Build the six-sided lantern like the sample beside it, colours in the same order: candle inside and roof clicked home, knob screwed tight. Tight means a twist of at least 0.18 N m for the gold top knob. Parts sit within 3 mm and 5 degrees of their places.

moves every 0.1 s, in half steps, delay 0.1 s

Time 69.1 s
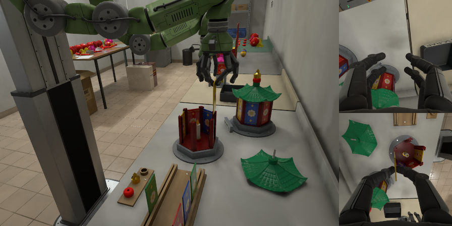C525 R536553418499600500406500533000t518494645i518507646m482551646r482449647e459502416 L544570500506600496555500583044t518530647i518470646m482470647r482530647e465529506

R497502498
R497502498
hold
hold
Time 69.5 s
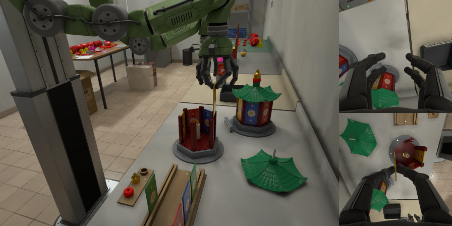C525 R536554418500600500405500533000t518494645i518507646m482551646r482449647e459503416 L544570501506600496555500583044t518530647i518470646m482470647r482530647e465529506

hold
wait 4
R495498497
hold
hold
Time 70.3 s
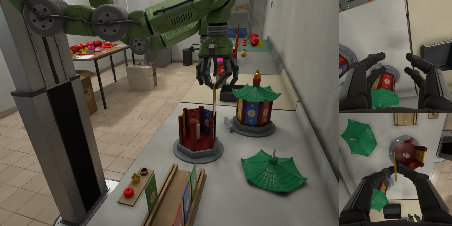C525 R536554418500600500405500532000t518494645i518507646m482551646r482449647e459503415 L544570500506600496555500583044t518530647i518470646m482470647r482530647e465529506

hold
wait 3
R496502500500504500500
R494506498500506500500
R494508498
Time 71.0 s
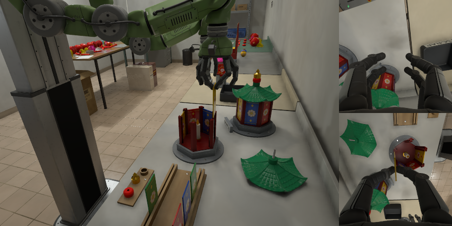C525 R536555418500600500406500535000t518494645i518507646m482551646r482449647e459503416 L544570500506600496555500583044t518530647i518470646m482470647r482530647e465529506

R496510500501502498500
R496510500
R496510500
R498506499500500500500
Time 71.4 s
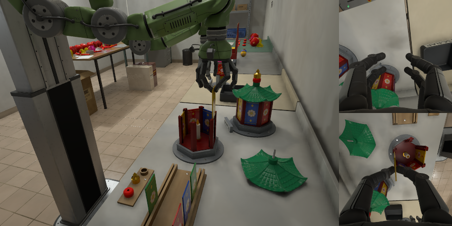C525 R535557418500600501407500535000t518494645i518507646m482551646r482449647e458505415 L544570500506600496555500583044t518530647i518470646m482470647r482530647e465529506

R498502499
hold
hold
hold
R497514498
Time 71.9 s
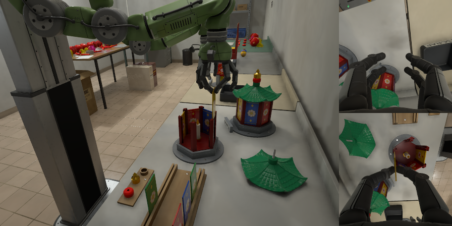C525 R536558418500600500406500535000t518494645i518507646m482551646r482449647e458505415 L544570500506600496555500583044t518530647i518470646m482470647r482530647e465529506

R497534498
R497556498
R498568499
R498572499
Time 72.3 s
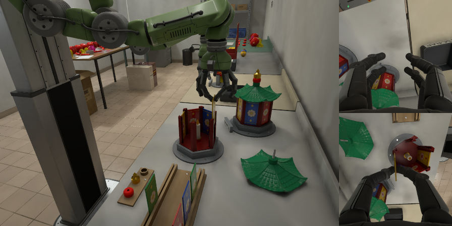C525 R536569418500600500406500535000t518494645i518507646m482551646r482449647e458509415 L544570500506600496555500583044t518530647i518470646m482470647r482530647e465529506

R498566499
R497552498
R497536498
R497522498
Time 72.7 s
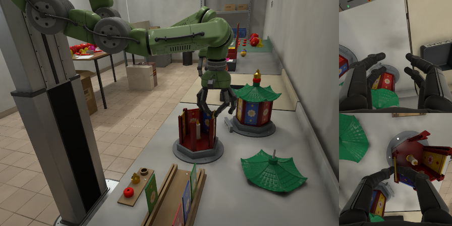C525 R536581418500600500407500536000t518494645i518507646m482551646r482449647e459511415 L544570501506600496555500583044t518530647i518470646m482470647r482530647e465529506

R497512498
R496506500
hold
R497498498
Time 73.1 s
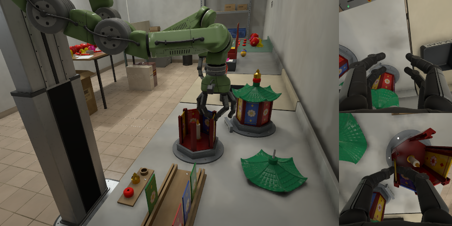C525 R536583418500600500406500535000t518494645i518507646m482551646r482449647e459512415 L544570500506600496555500583044t518530647i518470646m482470647r482530647e465529506

hold
Rt500490500i500510500
Rt500483499i500509499
Rt500486497i500509498
Rt500488500i500511500
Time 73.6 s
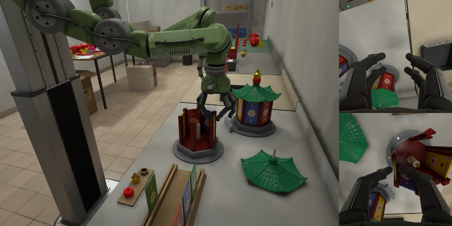C525 R536583418500600500407500535018t518480644i518514645m482551646r482449647e458512415 L544570500506600496555500583044t518530647i518470646m482470647r482530647e465529506

Rt500498502i500506501
Rt500502503i500503502
hold
hold
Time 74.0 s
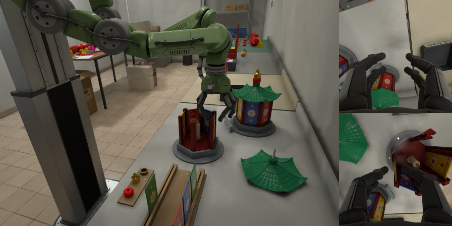C525 R536583418500600500407500535024t518480646i518520646m482551646r482449647e458512415 L544570500506600496555500583044t518530647i518470646m482470647r482530647e465529506

hold
hold
R497476498
R494450494
R487438475
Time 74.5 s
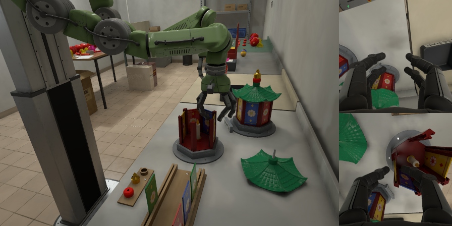C525 R536578417501600500407500535024t518480646i518519646m482551646r482449647e458512415 L544570500506600496555500583044t518530647i518470646m482470647r482530647e465529506

R476444452
R462464417
R451488386
R445504373499498502500
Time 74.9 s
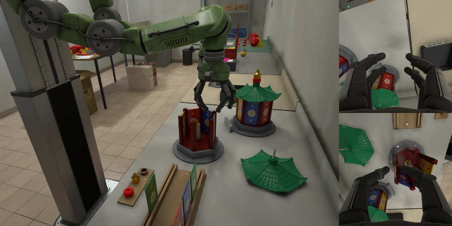C525 R529570401501600501407501536024t518480646i518519646m482551646r482449647e452514408 L543570501506600496555500583044t518530647i518470646m482470647r482530647e465529506

R446512369
R445516370
R445520370
R445524373
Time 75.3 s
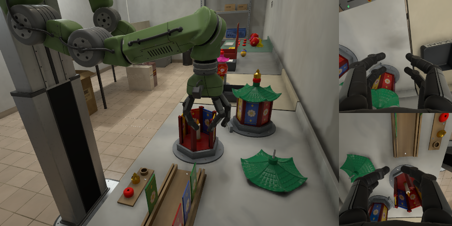C525 R519573377500600500406500535024t518480646i518519646m482551646r482449647e444517397 L543570500506600496555500583044t518530647i518470646m482470647r482530647e465529506

R448524377500498500500
R452524392
R459526411
R472536440
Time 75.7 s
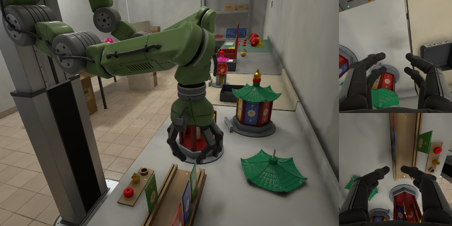C525 R508579349500600501406500534024t518480646i518519646m482551646r482449647e440518387 L543570500506600496555500583044t518530647i518470646m482470647r482530647e465529506

R484546466
R494546487
R497540498
R498524503
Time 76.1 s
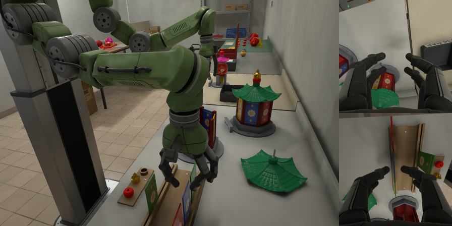C525 R506588345500600501406500534024t518480646i518519646m482551646r482449647e440520385 L543570500506600496555500583044t518530647i518470646m482470647r482530647e465529506

hold
R499498502
hold
hold
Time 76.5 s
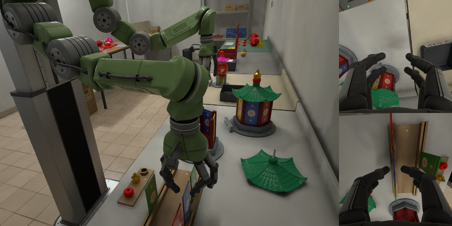C525 R506590345500600500406500534024t518480646i518519646m482551646r482449647e440520385 L543570500506600496555500583044t518530647i518470646m482470647r482530647e465529506

hold
hold
R499498502
hold
R499498502
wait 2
Rt500516499i500487499
hold
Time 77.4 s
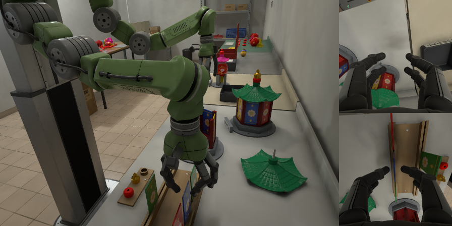C525 R507590345500600500406500534011t518488646i518514646m482551646r482449647e440520385 L543570500506600496555500583044t518530647i518470646m482470647r482530647e465529506

Ri500487498
hold
Rt501507497i500493498
Rt501509495i500489496
Rt502511494i500486495
Rt501512492i500483492
Rt501514492i500482491
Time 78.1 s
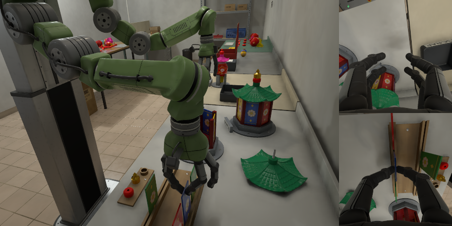C525 R507590345500600501406500534000t519494645i518507645m482551646r482449647e440520385 L544570500506600496555500583044t518530647i518470646m482470647r482530647e465529506

Rt500514492i500481490
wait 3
R497476501500498500500
R497452501500494500500
R498422503498484499500
R496406507500474500500
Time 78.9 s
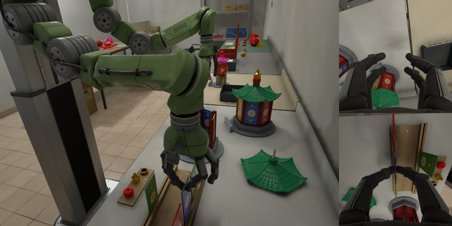C525 R507581345501600500404501528000t519494645i518507645m482551646r482449647e440518385 L544570500506600496555500583044t518530647i518470646m482470647r482530647e465529506

R498392511500470500500
R498394518499468502500
R499404542501466503500e504454517 Le503502499
R500420571502464501500e498460529 Le504490498
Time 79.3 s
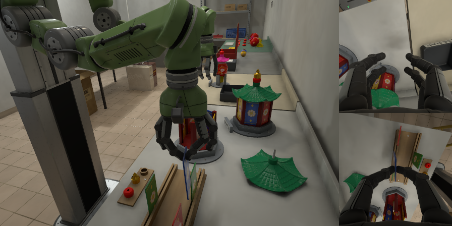C525 R507559350501600500400501505000t519494645i518507645m482551646r482449647e440511387 L543570500506600496555500583044t518530647i518470646m482470647r482530647e465530506

R502440598502462501500 L499498502500500500500
R500456616501462503500
R498468627501460503500
R499478629502460501500
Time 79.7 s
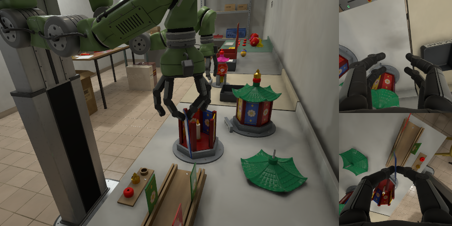C525 R507549369501600500402501481000t519494645i518507645m482551646r482449647e436507398 L543570500506600496555500583044t518530647i518470646m482470647r482530647e465529506

R499482629502460501500
R501484626502460501500
R501488619502464501500e494482543 Le503502499
R499494606502468501500e495484537 Le503504499
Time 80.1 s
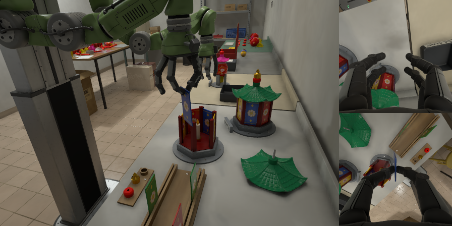C525 R507545399500600500413500451000t519494645i518507645m482551646r482449647e433505409 L544570500506600496555500583044t518530647i518470646m482470647r482530647e466529506

R498512582502472501500
R498532556500478500500
R497538527500486500500
R497532508503492499500
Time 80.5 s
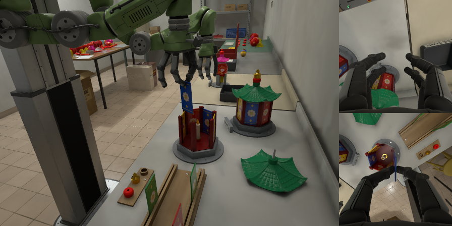C525 R508551413500600499422499437000t519494645i518507645m482551646r482449647e433507413 L544570501506600496556500583044t518530647i518470646m482470647r482530647e466529506

R497520501503496499500
R497510498
hold
R496502500
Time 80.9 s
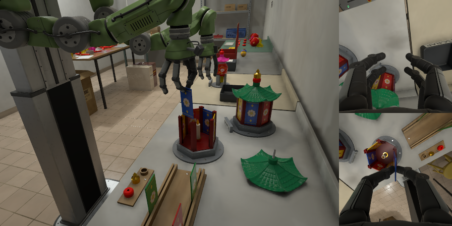C525 R508554413500600500424500436000t519494645i518507645m482551646r482449647e432509413 L544570500506600496555500583044t518530647i518470646m482470647r482530647e466529506

hold
hold
R498498499
hold
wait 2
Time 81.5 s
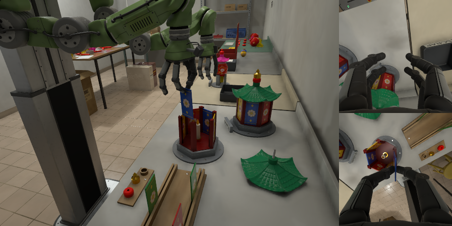C525 R508554413500600500423500436000t519494645i518507645m482551646r482449647e432509413 L544570501506600496555500583044t518530647i518470646m482470647r482530647e466529506

hold
hold
R497500498
hold
R497498498
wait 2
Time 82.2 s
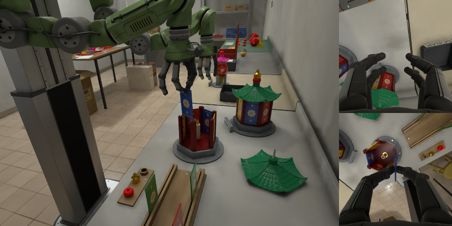C525 R507554412500600500423500436000t519494645i518507645m482551646r482449647e432509413 L544570500506600496555500583044t518530647i518470646m482470647r482530647e466529506

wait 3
R492500497500494500500 Le507510500
R490500494500488500500
R490502494
hold
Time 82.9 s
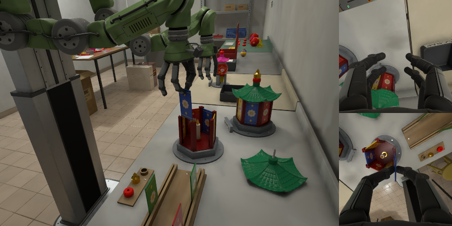C525 R506554412500600500427500432000t519494645i518507645m482551646r482449647e431510413 L544570500506600496555500583044t518530647i518470646m482470647r482530647e466531506

R494504498
R496504500
R497506501
R498508499
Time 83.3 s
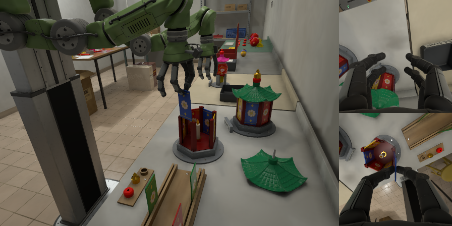C525 R506555412500600500427500432000t519494645i518507645m482551646r482449647e431510413 L544570500506600496555500583044t518530647i518470646m482470647r482530647e466531506

R498510499
R498510499
R497506501
R496502500
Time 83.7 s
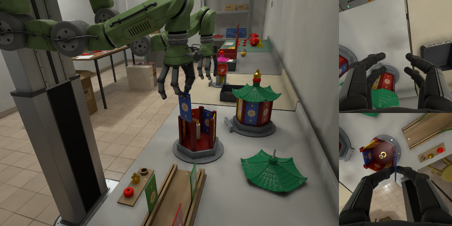C525 R506557412500600500427500432000t519494645i518507645m482551646r482449647e431512413 L544570500506600496555500583044t518530647i518470646m482470647r482530647e466531506

hold
hold
hold
R498516499
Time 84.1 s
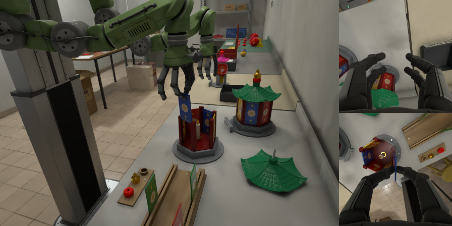C525 R506558412500600500427500432000t519494645i518507645m482551646r482449647e430512413 L544570501506600496555500583044t518530647i518470646m482470647r482530647e466531506

R500536500
R501556503
R502568504
R503574502
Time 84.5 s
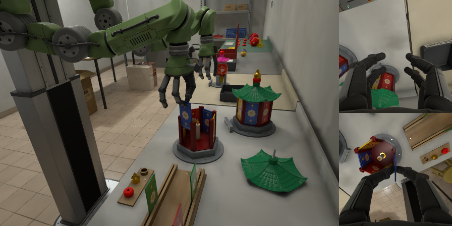C525 R507571412499600500427500432000t519494645i518507645m482551646r482449647e430517413 L544570501506600496555500583044t518530647i518470646m482470647r482530647e466531506

R502568501
R499554502
R497536501
R498524499
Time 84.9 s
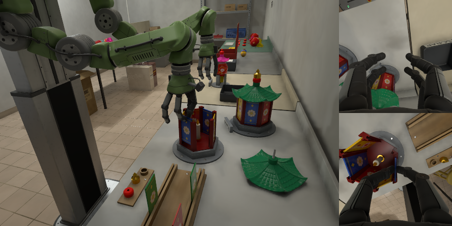C525 R507581412499600500427500432000t519494645i518507645m482551646r482449647e430522413 L544570500506600496555500583044t518530647i518470646m482470647r482530647e466531506

R498516499
hold
hold
hold
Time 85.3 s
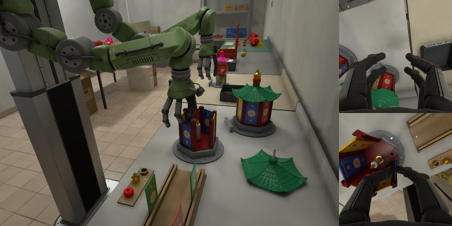C525 R507583412500600500427500432000t519494645i518507645m482551646r482449647e430523413 L544570500506600496555500583044t518530647i518470646m482470647r482530647e466531506

Rt500485500i500510499
Rt500484498i500509498
Rt500485497
Rt500492500i500512501
Rt499500503i500507502
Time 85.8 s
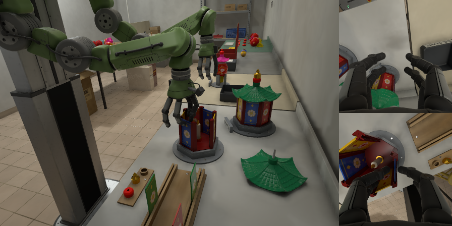C525 R507583412500600500427500432023t519478643i518516644m482551646r482449647e430523413 L544570500506600496555500583044t518530647i518470646m482470647r482530647e466531506

Rt499503504i500504503
Ri500500502
hold
hold
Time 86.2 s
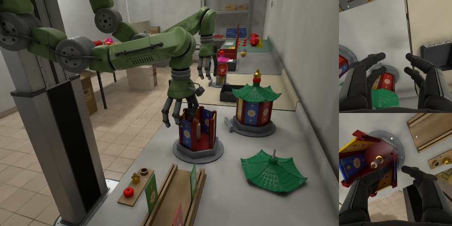C525 R507583412500600500427500432024t518480647i518520646m482551646r482449647e430523413 L544570500506600496555500583044t518530647i518470646m482470647r482530647e466531506

hold
R497478498
R496456495
R496446481500508500500
R495448459500520500500
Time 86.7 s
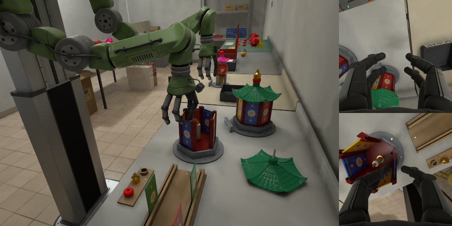C525 R507577412500600500427500432024t518480647i518520646m482551646r482449647e430520413 L544570501506600496555500583044t518530647i518470646m482470647r482530647e466531506

R492466426500530500500
R489486398500536500500
R488502381500540500500
R490508373500542500500
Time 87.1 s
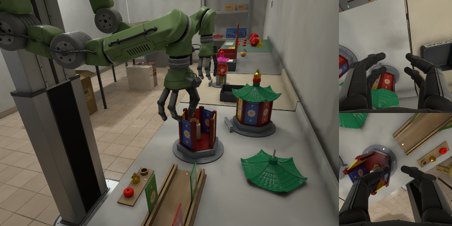C525 R506571394500600501413501451024t518480647i518520646m482551646r482449647e430519406 L544570501506600496555500583044t518530647i518470646m482470647r482530647e466531506

R488512372499544502500
R487514374499544502500
R487516374498544499500
R486518375498544499500
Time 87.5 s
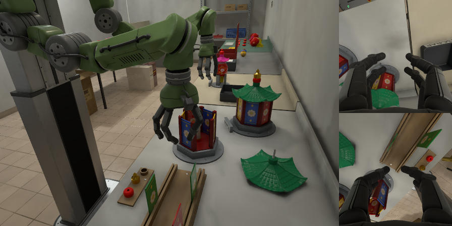C525 R504575363500600501401500486024t518480647i518520646m482551646r482449647e434519395 L544570500506600496555500583044t518530647i518470646m482470647r482530647e466531506

R486518375497544501500
R489518379497542501500
R490518392498536499500
R492520412498532499500
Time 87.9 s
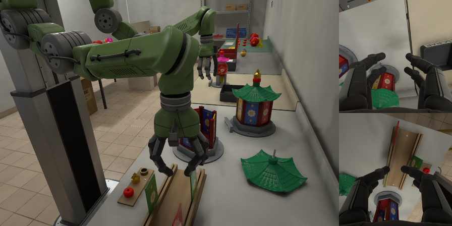C525 R502579338500600501401499516024t518480647i518520646m482551646r482449647e438515382 L544570500506600496555500583044t518530647i518470646m482470647r482530647e466531506

R492530441497526498500
R495538466497522498500
R497540486498514499500
R499534497498508499500
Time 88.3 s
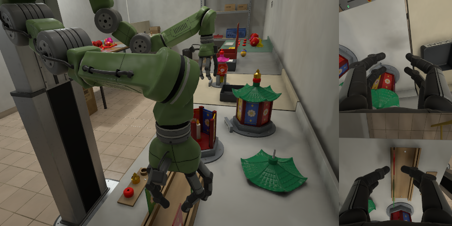C525 R501586328500600501405500532024t518480647i518520646m482551646r482449647e440515376 L543570500506600496555500583044t518530647i518470646m482470647r482530647e466531506

R499522502
R500508504
hold
hold
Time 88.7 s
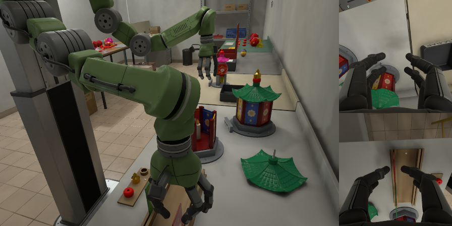C525 R501590328500600500406500534024t518480647i518520646m482551646r482449647e441516376 L544570500506600496555500583044t518530647i518470646m482470647r482530647e466531506

hold
R497498501
Rt500509500i500491500
Rt500515498i500486498
Ri500486498
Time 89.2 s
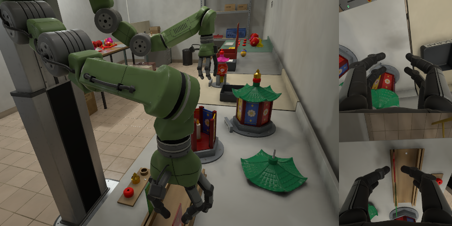C525 R501590328500600500406500533010t518488646i518513646m482551646r482449647e441516376 L543570500506600496555500583044t518530647i518470646m482470647r482530647e466531506

Ri500491498
Rt500506498i500495498
Rt500508498i500492497
Rt501511496i500488495
Rt501513495i500485494
Rt501514493i500483492
Rt500514493i500482491
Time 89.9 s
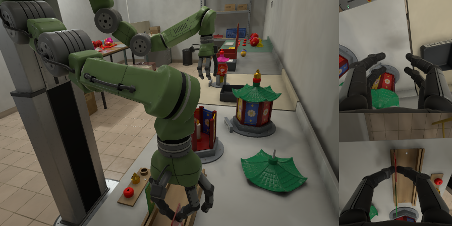C525 R501590328500600500406500533000t519494646i518508646m482551646r482449647e441516376 L544570500506600496555500583044t518530647i518470646m482470647r482530647e466531506

Rt500514492i500481490
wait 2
R496476502500502500500
R498450506500506500500
R506420520500518500500
R513410544499530502500
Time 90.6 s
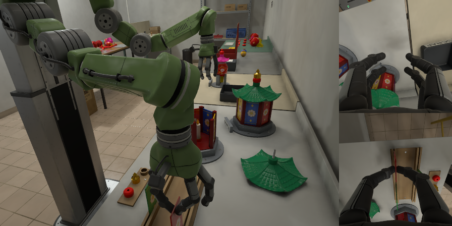C525 R501581330501600500408500539000t519494645i518508646m482551646r482449647e440515378 L544570500506600496555500583044t518530647i518470646m482470647r482530647e466531506

R523406569499538502500
R533410590502540501500
R539420603502542501500
R542432609502544501500
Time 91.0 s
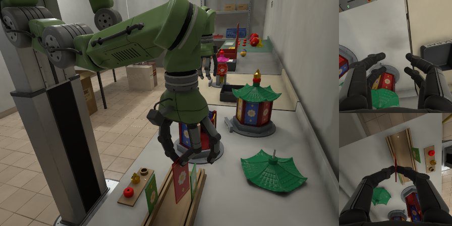C525 R509561350500600499426501567000t519494645i518508646m482551646r482449647e441512386 L544570500506600496555500583044t518530647i518470646m482470647r482530647e466531506

R543446615502544501500
R545458620502542501500
R544470625502542501500
R544474625502542501500
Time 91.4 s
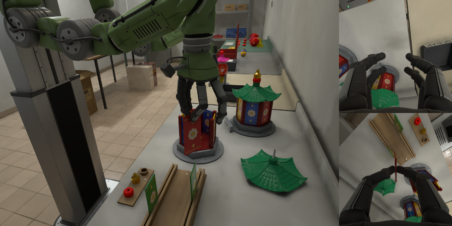C525 R519553376500600499451500587000t519494645i518508646m482551646r482449647e446510396 L544570500506600496555500583044t518530647i518470646m482470647r482530647e466531506

R543478619502542501500
R539480610501538498500
R531488590501530498500
R521498568501524498500
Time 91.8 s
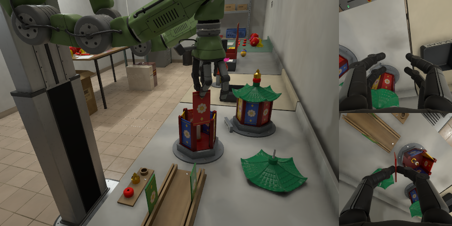C525 R526550396500600499473501596000t519494645i518508646m482551646r482449647e453509406 L544570501506600496555500583044t518530647i518470646m482470647r482530647e466531506

R511510538502516501500
R503520514502508501500
R499518502501502498500
R497510498
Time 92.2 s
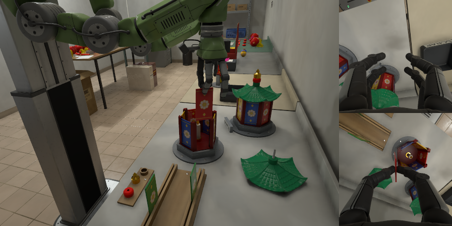C525 R529553401499600500480500598000t519494645i518508646m482551646r482449647e454510408 L544570501506600496555500583044t518530647i518470646m482470647r482530647e466531506

R496504500
hold
hold
hold
hold
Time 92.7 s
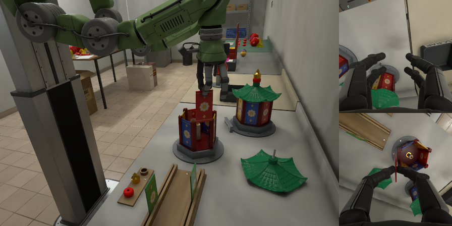C525 R528554402500600500480500598000t519494645i518508646m482551646r482449647e454511408 L544570501506600496555500583044t518530647i518470646m482470647r482530647e466531506

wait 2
R496498514
R495500527
R496500526
R496500514
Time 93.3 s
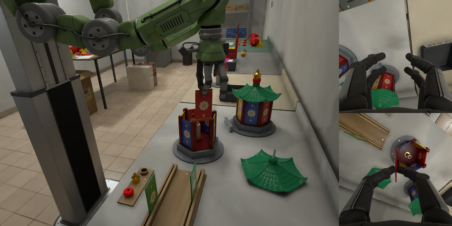C525 R528554405500600500480500598000t519494645i518508646m482551646r482449647e453512410 L544570500506600496555500583044t518530647i518470646m482470647r482530647e466531506

R497502505
R497504501
R497506498
R496508500
